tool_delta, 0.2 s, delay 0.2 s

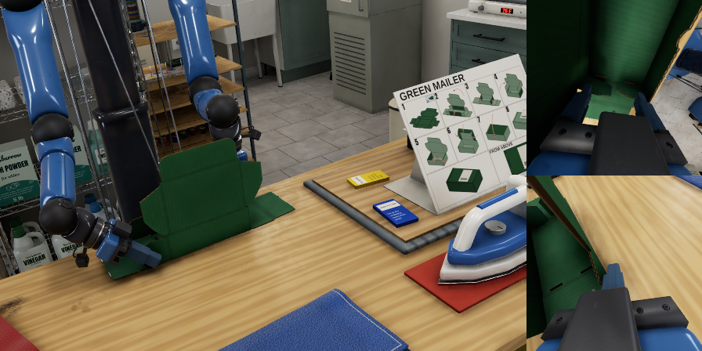R -319 681 1011, 76 64 10, 14 -1 -99, 0. L -140 642 1208, 0 100 -1, -54 1 84, 79. Base. Camera 1624, -5 44 90, 99 11 0

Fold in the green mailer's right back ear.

R501455504500500500500 L498504518499500499501 B500500500
